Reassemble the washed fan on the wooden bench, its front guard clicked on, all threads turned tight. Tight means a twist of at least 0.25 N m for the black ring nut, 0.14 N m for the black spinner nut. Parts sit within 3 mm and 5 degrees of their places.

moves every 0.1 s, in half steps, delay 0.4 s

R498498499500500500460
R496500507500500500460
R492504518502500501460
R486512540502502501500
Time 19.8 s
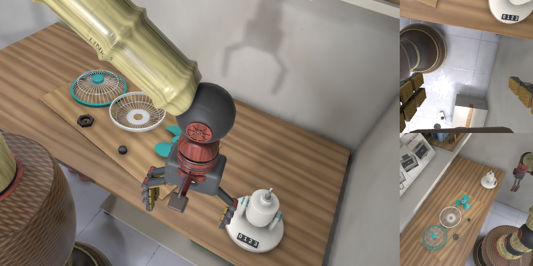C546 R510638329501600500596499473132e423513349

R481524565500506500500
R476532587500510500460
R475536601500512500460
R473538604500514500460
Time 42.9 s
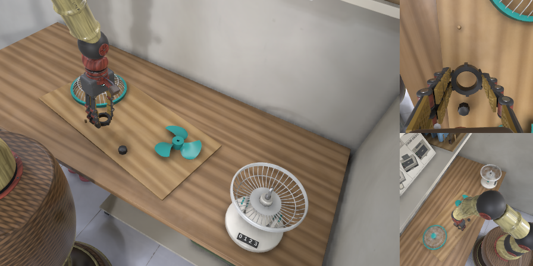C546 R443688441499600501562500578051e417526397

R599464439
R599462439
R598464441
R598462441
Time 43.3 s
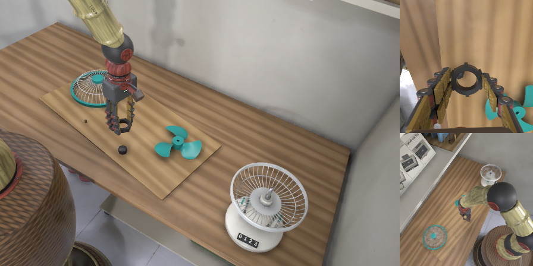C546 R462681429499600501562500578051e423524388

R598464441
R599462439499500497500
R597464438
R597462438
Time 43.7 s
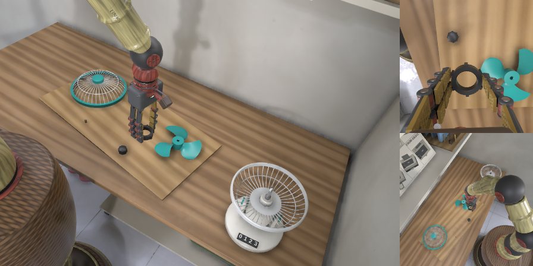C546 R482674417499600501562500578051e429523381

R596462440
R598462441
R598464441
R598464441
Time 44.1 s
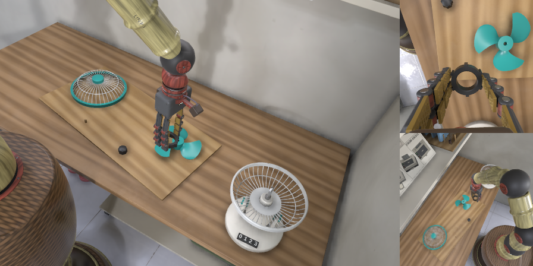C546 R502667405499600501562500578051e436523375

R596464440
R597466438
R597468438500500500500
R599470439
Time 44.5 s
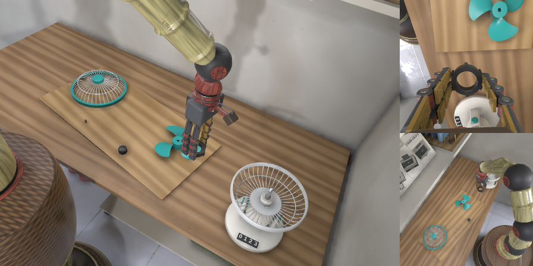C546 R522660393499600500562500578051e444526371

R596474440
R594484440
R587492444
R572504454
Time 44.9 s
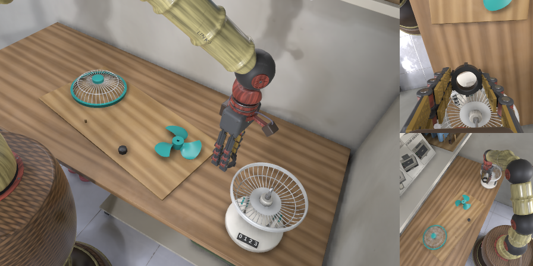C546 R542654381499600500562500578051e455531366

R555512464
R532516479
R516514488
R503506495
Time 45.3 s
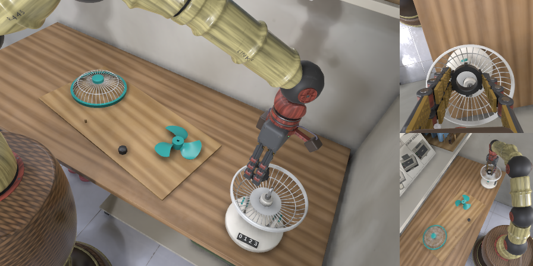C546 R561651369499600500562501578051e467540362

hold
R497496498
hold
hold
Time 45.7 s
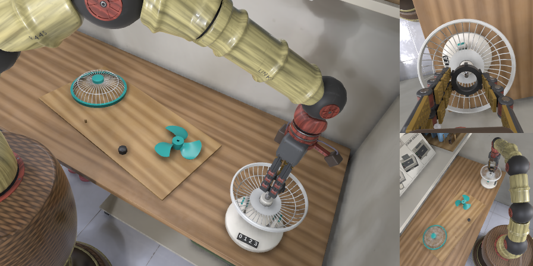C546 R568655365499600500562501578051e471544361

hold
hold
R493496501
hold
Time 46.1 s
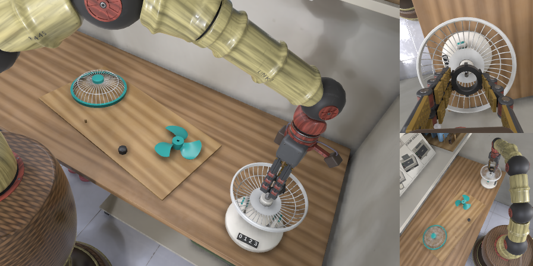C546 R568655365499600500562500578051e471544361

hold
hold
hold
R497508498
R498522496501500498500
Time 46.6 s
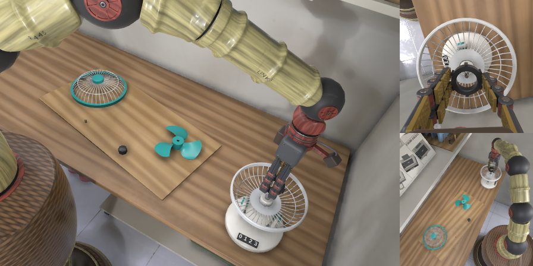C546 R567655366499600500562500578051e471544361

R497540498
R498544499
R497548498
R497544498
R497534498
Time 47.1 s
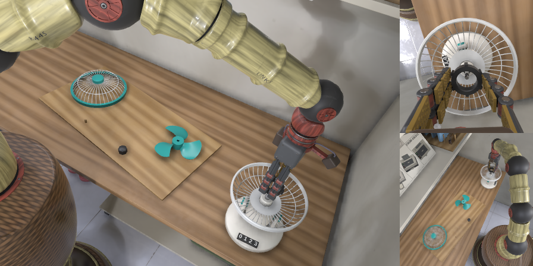C546 R567658365500600500562500578051e472545361

R497520498
R497510498
R497512498
R497512498
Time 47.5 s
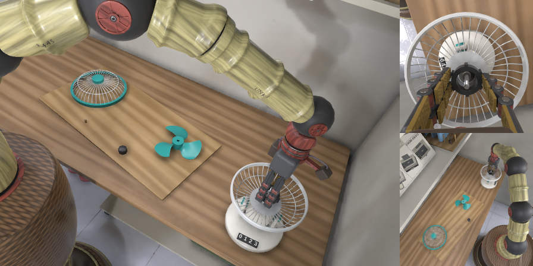C546 R567668365500600500562500578051e475549361

hold
hold
R497504498500544500500
R497502498500590500500
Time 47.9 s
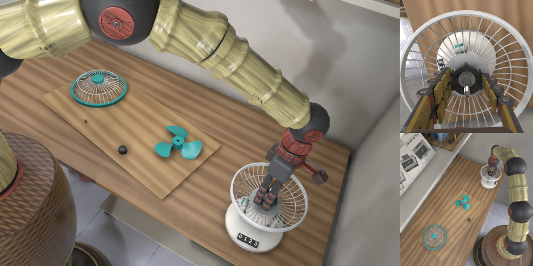C546 R567671366500600500562500578051e475550361

R497502498500614500500
R497502498497616501500
R497502498497616501500
R497502498497618501500
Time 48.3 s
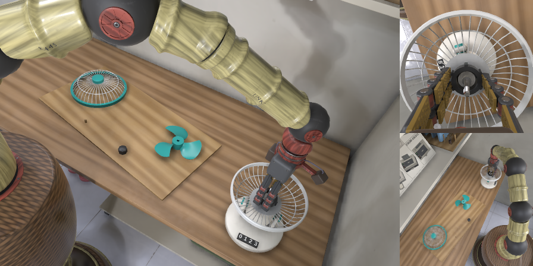C546 R567671366500600501575499566051e475550361

R497502498499616502500
R497502498499616502500
R497502498497616501500
R497502498499618502500
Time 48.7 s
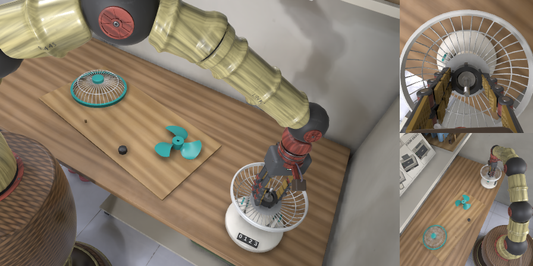C546 R567671366501600501600499493051e475550361

R497502498499618502500
R497502498499616502500
R495502497499616502500
R495502497499616502500
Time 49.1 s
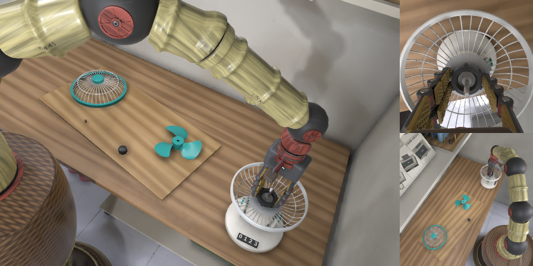C546 R567671366501600500564500423051e475550361

R495502497499618502500
R495502497499618502500
R495502497499616502500
R495502497499616502500
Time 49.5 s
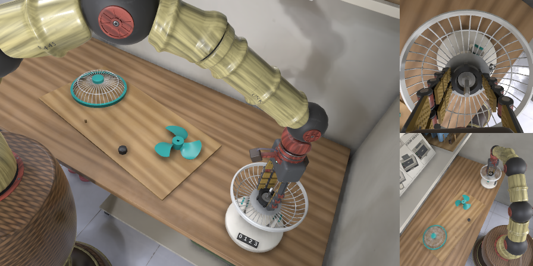C546 R567671366501600500490500400051e475550361

R496502500501616503500
R496502500501618503500
R496502500501618503500
R496502500501616503500
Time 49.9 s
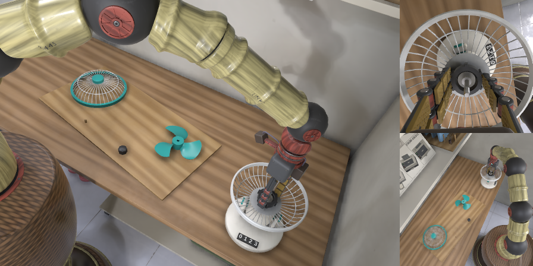C546 R567671366501600500422501438051e475550361

R496502500501616503500
R496502500501616503500
R496502500501618503500
R496500500501612503514
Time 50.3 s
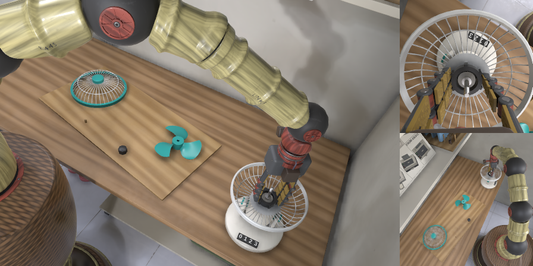C546 R567671365501600500401501513051e475550361

R496498500501590503500
R496498500502562501500
R496498500502534501500
hold
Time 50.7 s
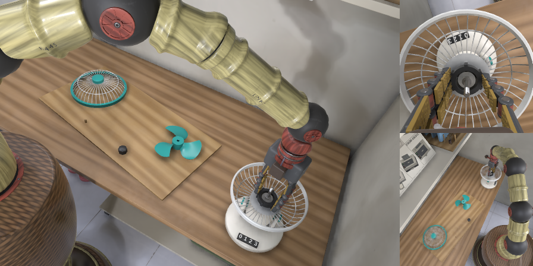C546 R567671365501600500440501580051e475550361

hold
hold
R497496498
hold
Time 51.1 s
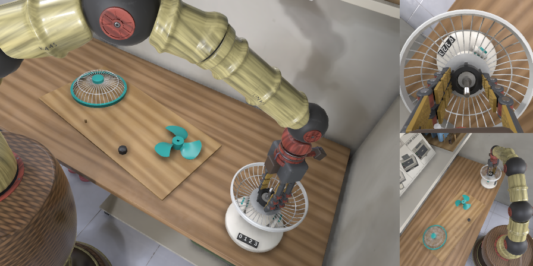C546 R567671365500600500474500597051e475550361

hold
hold
hold
R498496499500456500500
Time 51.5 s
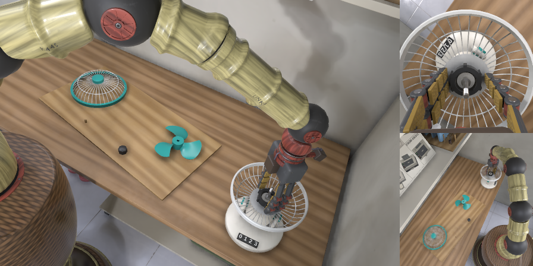C546 R567672366500600500474500597065e475550361

R498496499500410500500
R498496499500386500500
R498496499502384501500
R498496499502384501500
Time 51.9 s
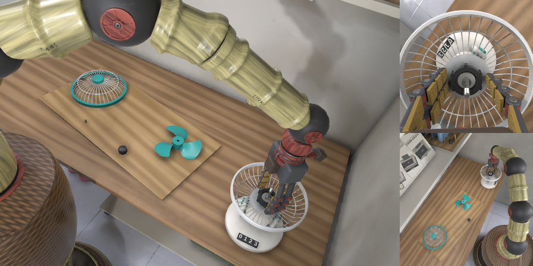C546 R567671365500600500465500594065e475550361

R497496498503384499500
R497496498501384498500
R497496498501384498500
R497496501500384500500
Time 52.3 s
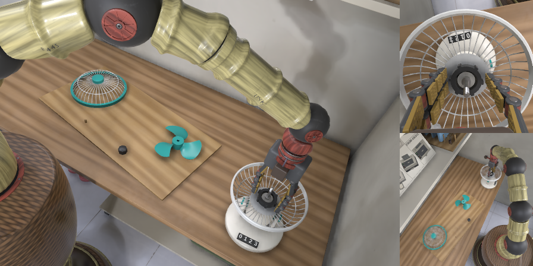C546 R567671366499600500409499541065e476551361

R497496501502386501500
R498496499502386501500
R498498496502384501500
R497496498500384500500
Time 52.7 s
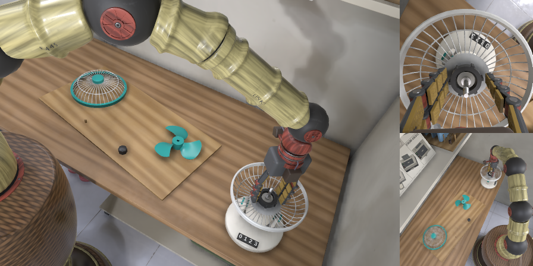C546 R567671366500600499407500463065e475550361

R496496500501384498500
R496496500503384499500
R497498498502384501500
R499496497500384500500
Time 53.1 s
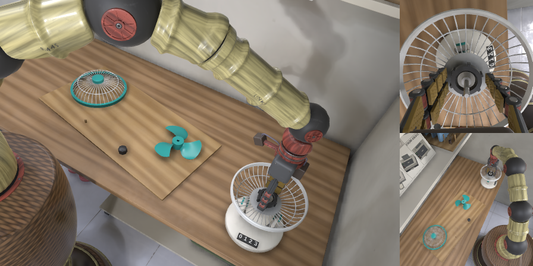C546 R567672366500600500462499407065e475551361

R498496499501384498500
R497496498501386498500
R497496498502386501500
R497496498502384501500
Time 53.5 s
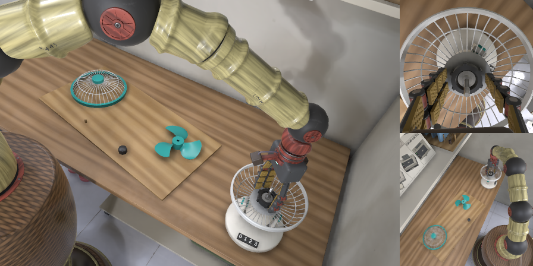C546 R567671366500600500540500409065e475550361

R498496499502384501500
R497498498501384498500
R497496498501384498480
R497496498501384498500
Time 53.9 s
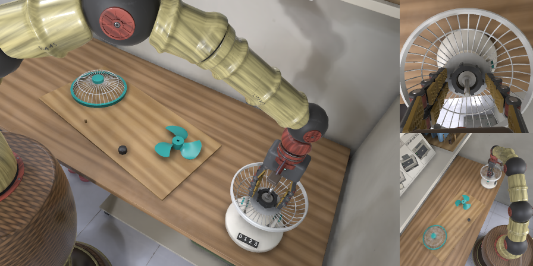C546 R567671366500600500594500465065e475550361

R498494499502392501500
R498496499500430500500
R498498499500470500500
hold
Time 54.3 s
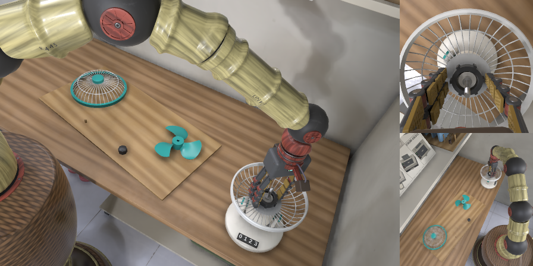C546 R567671366500600500590500543065e475550361

hold
hold
hold
R496498500500544500490
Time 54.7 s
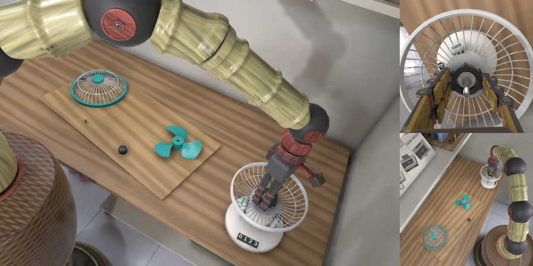C546 R567671366500600500572500569052e475551361

R496498500500588500500
R496500500500612500500
R496500500498612499500
R497500498498612499500
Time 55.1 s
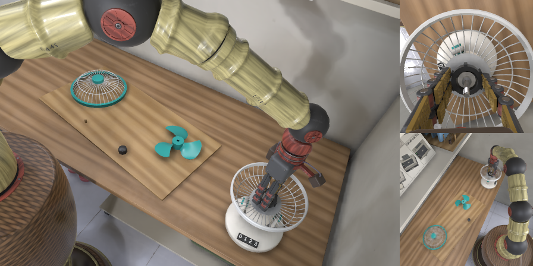C546 R567671366500600500578500563052e475551361

R497500498498612499500
R497500498498612499500
R497500498498612499500
R497500498497612501500
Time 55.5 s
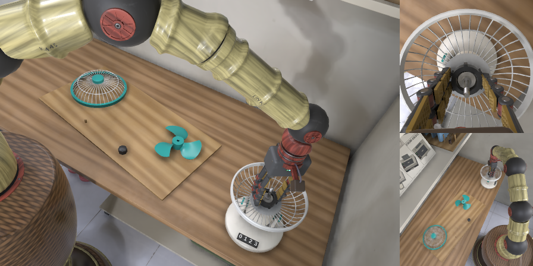C546 R567672366500600500600500490051e475550361

R497500498497612501500
R497500498497612501500
R497500498497612501500
R497500498497612501500
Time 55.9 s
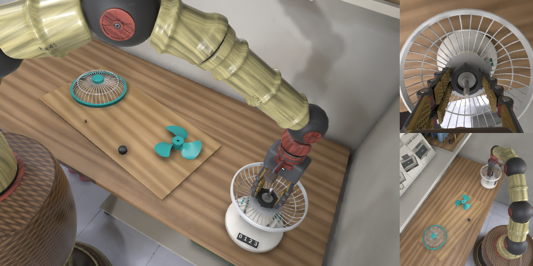C546 R567672366500600501564500423051e475550361

R497500498497612501500
R497500498496612502500
R497500498496612502500
R497500498496612502500
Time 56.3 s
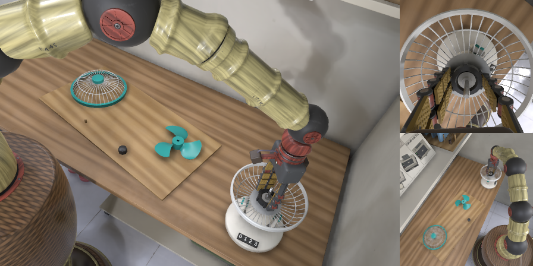C546 R567672366501600501492501400051e475550361

R495500497498612503500
R495500497498612503500
R495500497498612503500
R494500499498612503500
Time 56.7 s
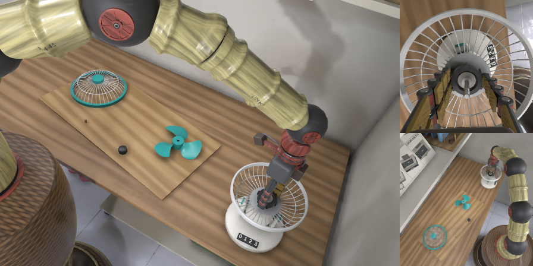C546 R567672366501600501425502434051e475550361

R496500500500612504500
R496500500500612504500
R494500499500612504500
R494498499501612503500
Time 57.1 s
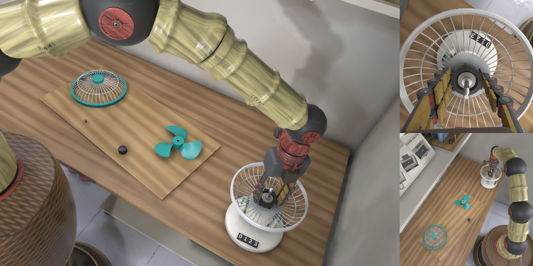C546 R567672366502600500400502506051e475550361

R494498499501608503514
R496498500501588503500
R496496500502560501500
R496496500502532501500
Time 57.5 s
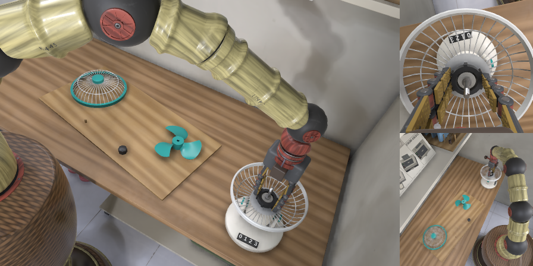C546 R567672365501600499433501574051e475551361

R497496498
hold
hold
hold
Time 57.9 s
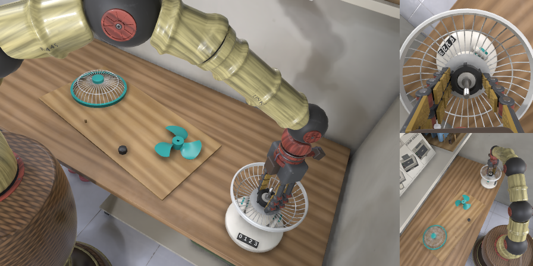C546 R567672366500600500473500596059e475551361

hold
hold
R497496498500454500500
R498496499502410501500
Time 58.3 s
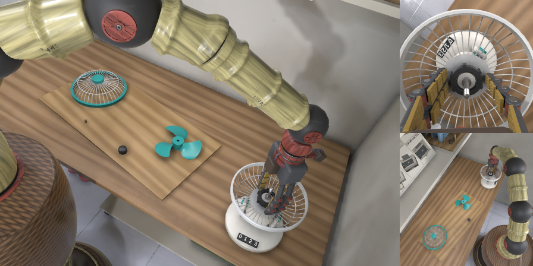C546 R567672365500600500473500596066e475551361

R498496499502384501500
R498496499503382499500
R496496500503382499500
R496496500501382498500
R497496498500382500500
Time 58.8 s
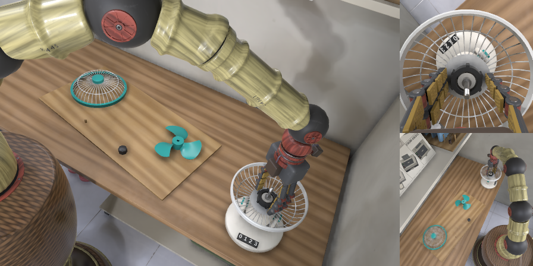C546 R567672366499600500439500579065e476551361

R498496499500382500500
R498496499502382501500
R498496499502382501500
R497496498503382499500
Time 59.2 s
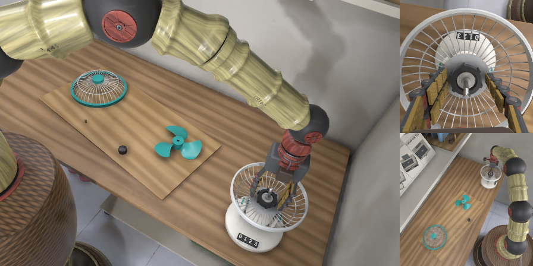C546 R567672366500600500400500509065e475551361

R497496498503382499500
R497496498501382498500
R498496499500382500500
R498496499500382500500
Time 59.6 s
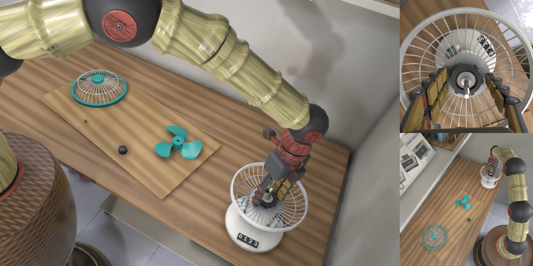C546 R567672366500600499425499434065e475551361

R498496499500382500500
R497496498503382499500
R497496498503382499500
R497496498502382501500
